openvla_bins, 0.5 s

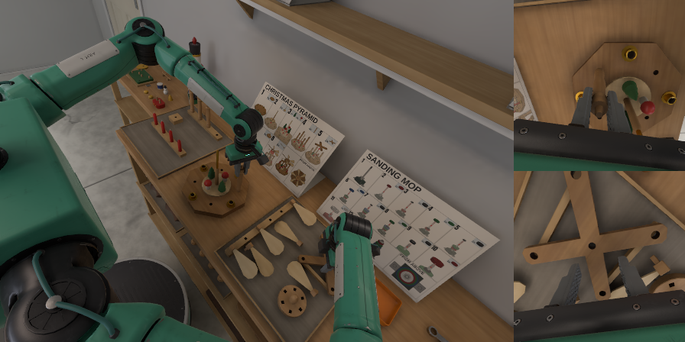R 212 281 757, -14 65 75, -6 75 -66, 52. L -55 2 836, -14 65 74, -89 26 -39, 20. Base. Camera 773, 14 -65 -74

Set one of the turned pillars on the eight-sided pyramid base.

128 128 128 128 128 128 121 128 128 129 128 128 128 72 128 128 128
